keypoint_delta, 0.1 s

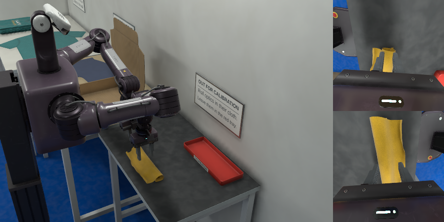R -94 979 1269, 2 100 1, -89 2 -46, 48. L -153 978 1401, 5 100 2, 88 -6 46, 21. Base. Camera 1049, 0 51 86, 100 0 0

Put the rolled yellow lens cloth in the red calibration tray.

R506517522496501499496498499 L518496536493501498493499498 B500500500
